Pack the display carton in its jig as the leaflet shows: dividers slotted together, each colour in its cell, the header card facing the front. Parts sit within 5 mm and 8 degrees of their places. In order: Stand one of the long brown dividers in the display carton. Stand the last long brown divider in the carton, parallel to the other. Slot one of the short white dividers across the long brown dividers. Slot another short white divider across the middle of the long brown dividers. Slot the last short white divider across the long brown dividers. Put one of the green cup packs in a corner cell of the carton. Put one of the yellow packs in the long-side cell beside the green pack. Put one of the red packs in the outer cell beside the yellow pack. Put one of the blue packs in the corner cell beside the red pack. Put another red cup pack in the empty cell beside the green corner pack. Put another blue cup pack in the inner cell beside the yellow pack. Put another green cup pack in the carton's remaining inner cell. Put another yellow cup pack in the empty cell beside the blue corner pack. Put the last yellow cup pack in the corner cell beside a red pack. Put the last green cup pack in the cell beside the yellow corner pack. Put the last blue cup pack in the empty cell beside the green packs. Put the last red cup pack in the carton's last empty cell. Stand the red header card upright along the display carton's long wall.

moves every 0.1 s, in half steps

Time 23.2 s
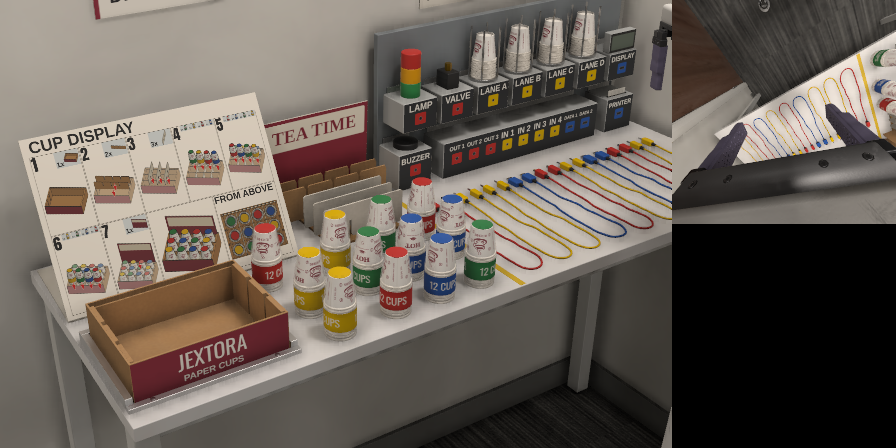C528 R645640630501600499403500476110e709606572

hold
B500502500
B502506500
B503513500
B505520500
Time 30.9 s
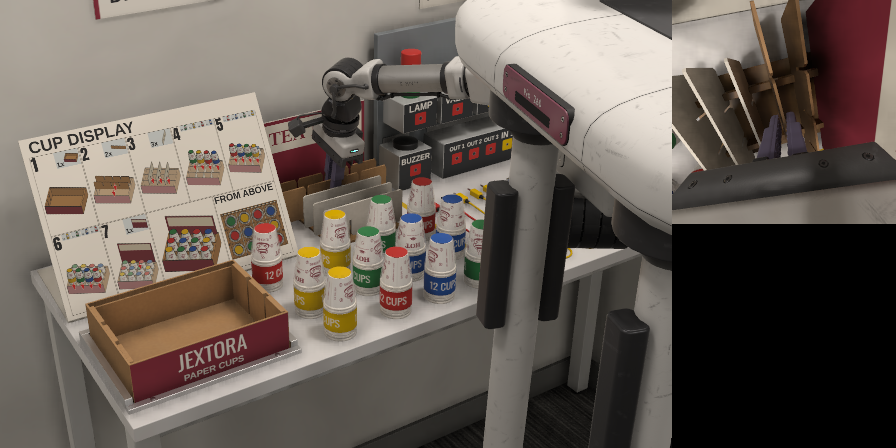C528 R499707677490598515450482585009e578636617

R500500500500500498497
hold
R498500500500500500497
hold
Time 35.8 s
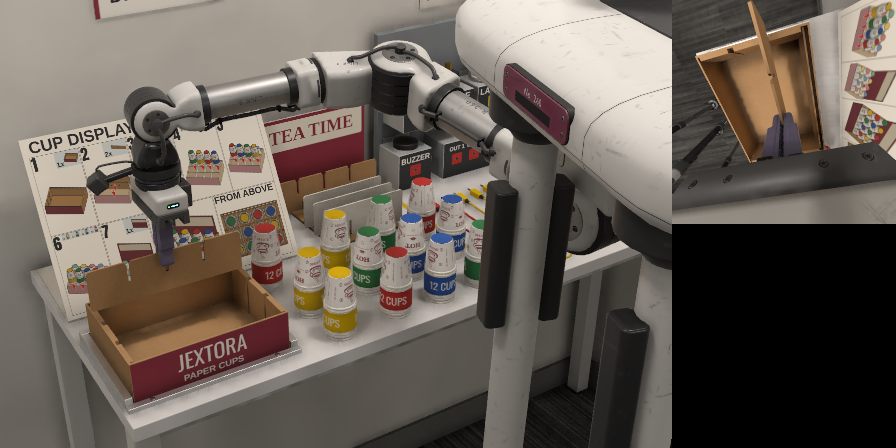C528 R436684569500600500450500587003e523623593

hold
hold
R509510504
R518522508499498502500
R516536508
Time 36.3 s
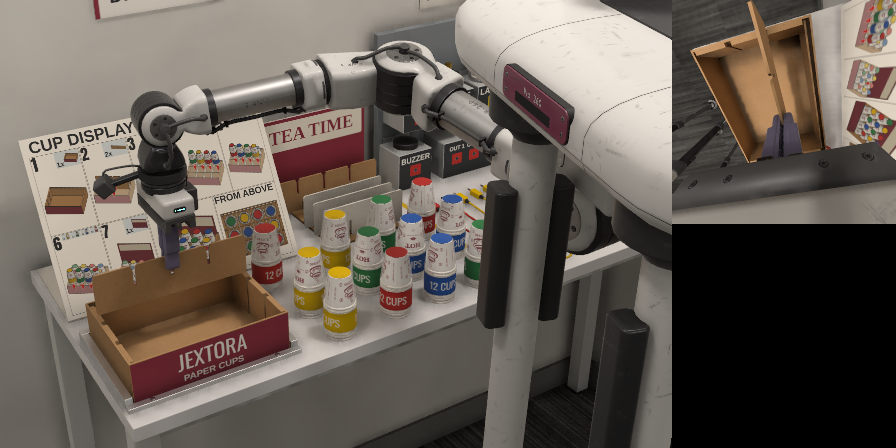C528 R438687570499600499449500586003e525624595

R510542506
R502552501
R500560500
R500564500
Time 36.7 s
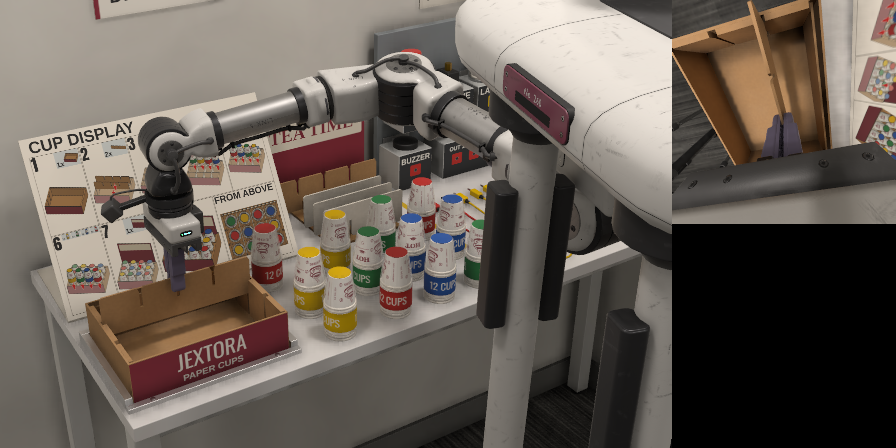C528 R439696571499600499449500586003e525628597

R500558500
R502546500
R500532498500500500520
R500516500
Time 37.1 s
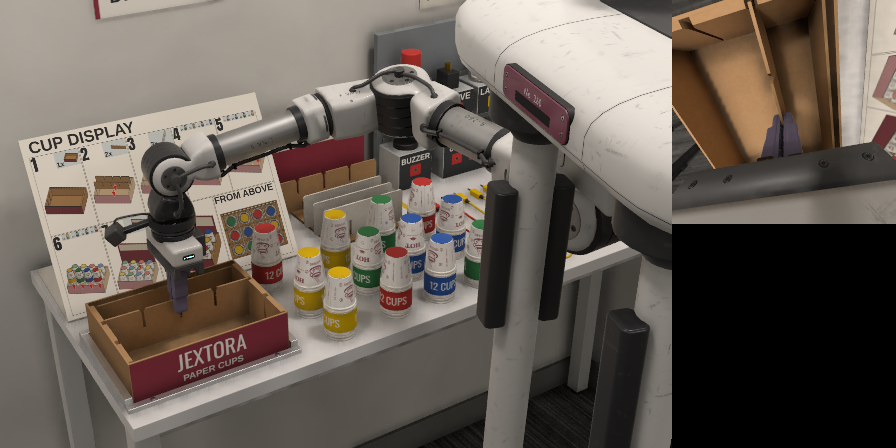C528 R439707571499600499449500586003e525633597

R500506500
hold
hold
hold
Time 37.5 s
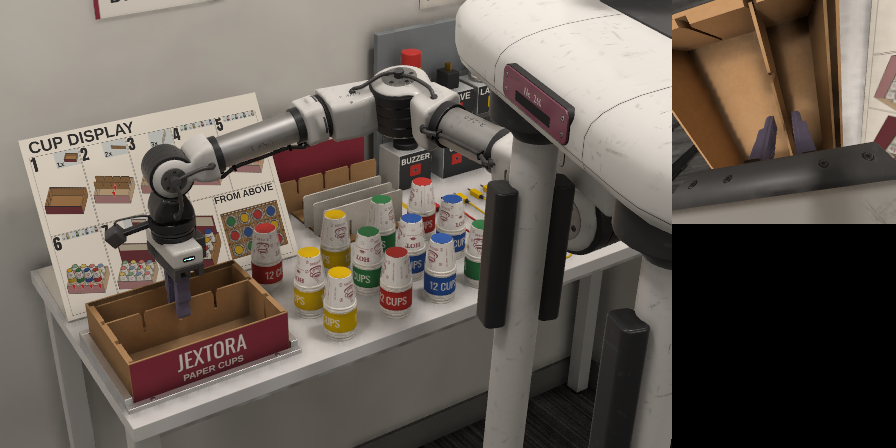C528 R439707571499600499449500586023e525634597

hold
hold
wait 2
R500482500
R500462502
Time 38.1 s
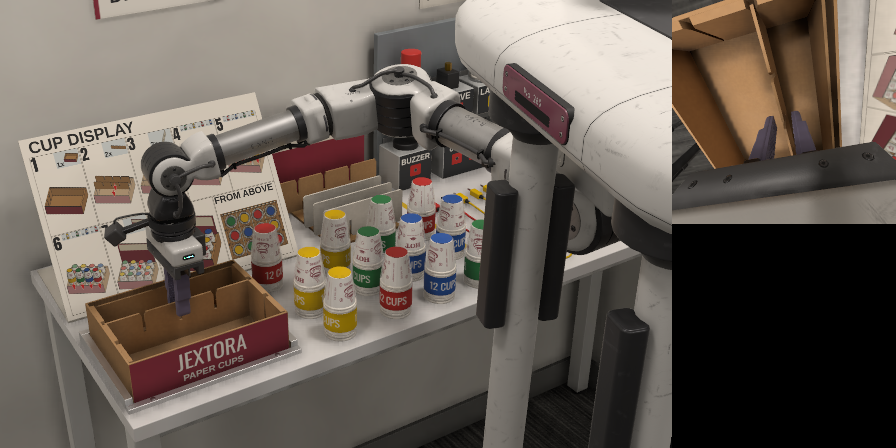C528 R439705571499600499449500586023e525633597

R505434513502500501500
R513418530507500503500
R527414553509500504500
R540428575512500505500
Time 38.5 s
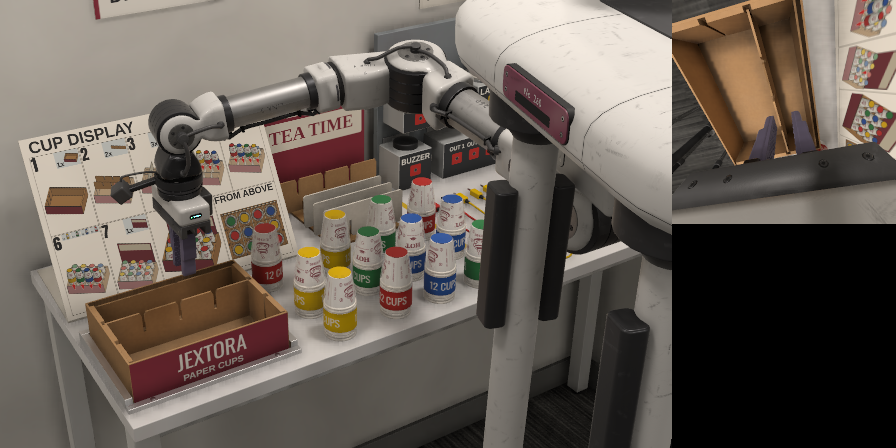C528 R442691576497600503449496586023e530625599

R549448593512500505500
R553464601512500505500
R555476602512500505500
R556484604512502507500
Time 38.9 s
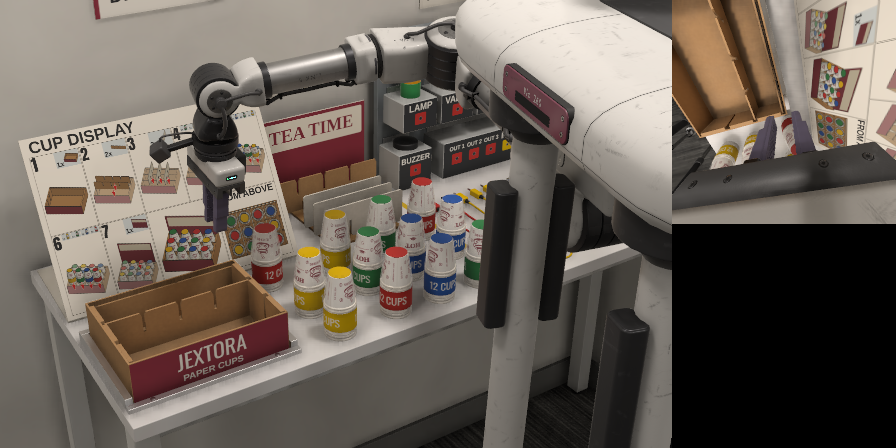C528 R452683595493599511450487585023e545618606

R556490606512502507500
R556492606512500505500
R556494604509500504500
R556498606507500504500
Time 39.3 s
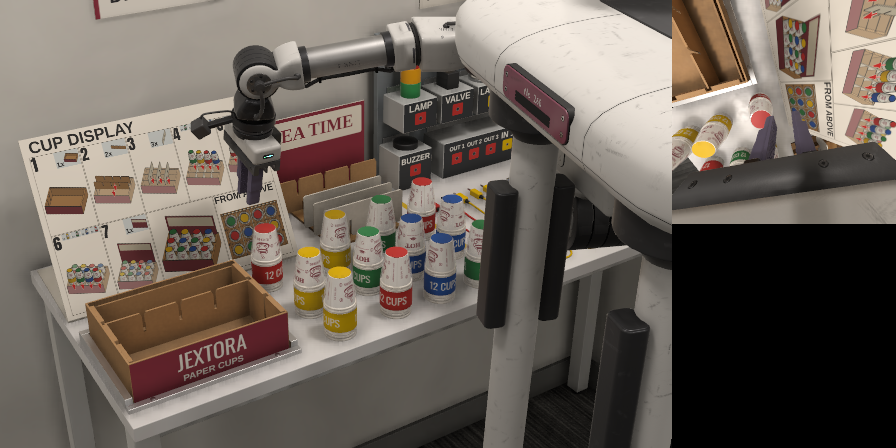C528 R466681619489598519451478584023e560616611

R556502606507502504500
R554506606507500503500
R554508606505500503500
R552512607
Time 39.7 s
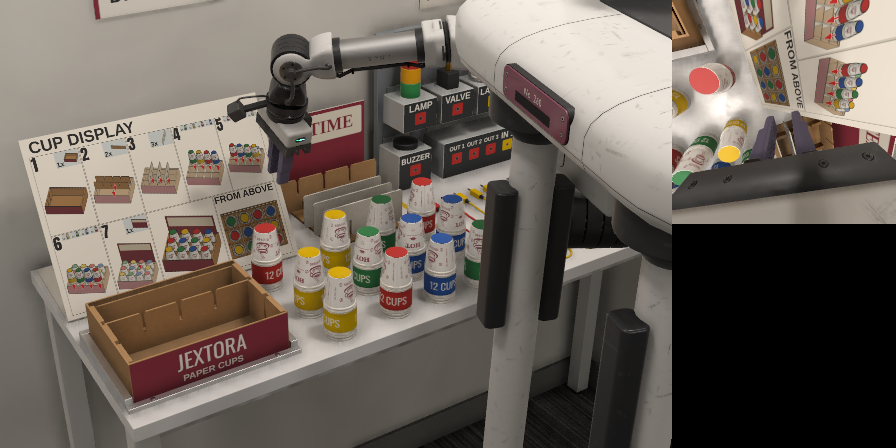C528 R477682640486597522452474583023e572618613

R554516604502502501500
R552520605
R547524604
R545528604502500500500
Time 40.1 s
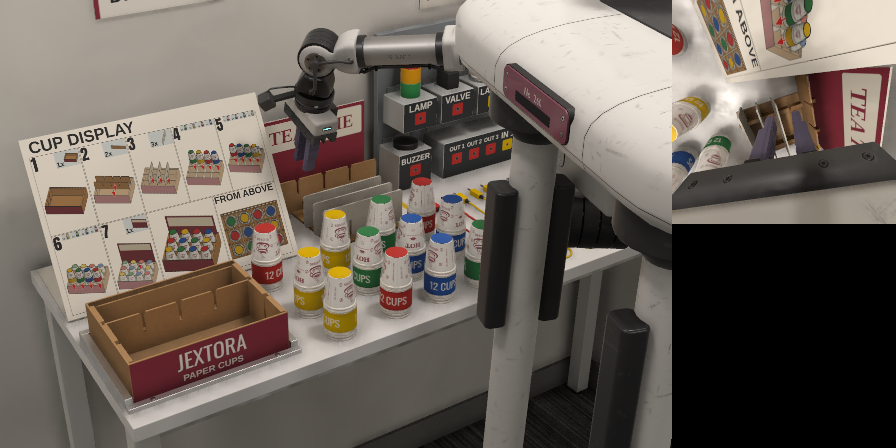C528 R487686661486596523452473584023e579623615

R539534602
R531536595
R519530573
R512522551
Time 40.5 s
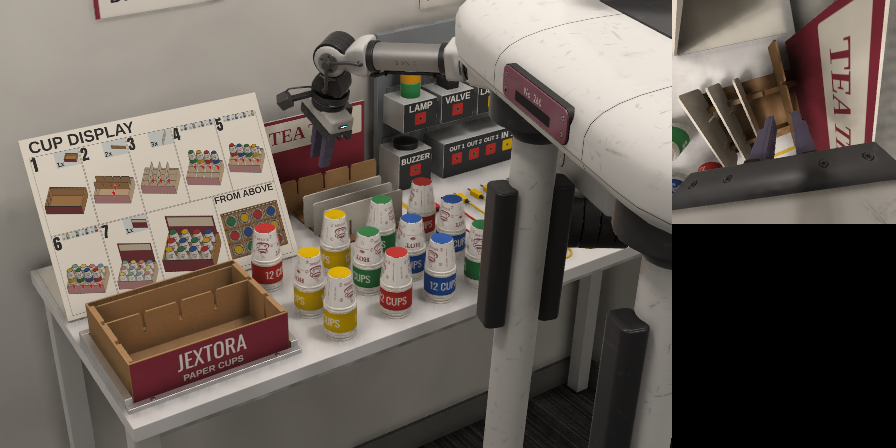C528 R493693678486596523452473584023e578630616

R504510526
hold
hold
R500500498
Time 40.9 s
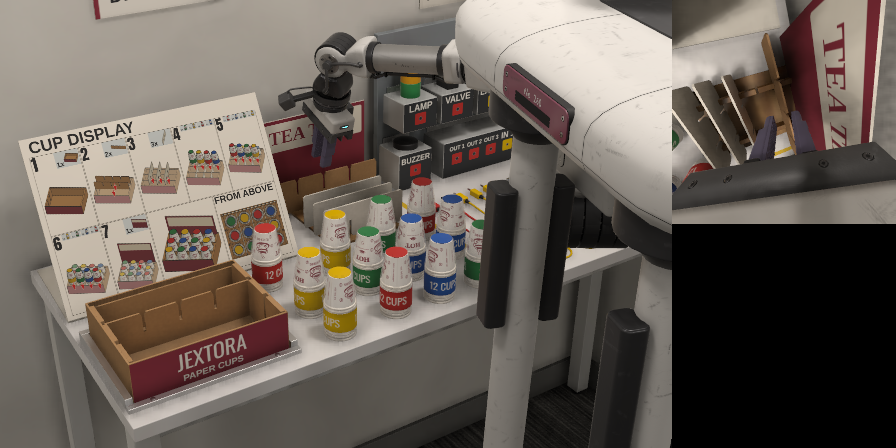C528 R494693680486596523452473583023e577631616

hold
R504500493
R510496483498500499500
R524492463493500496500
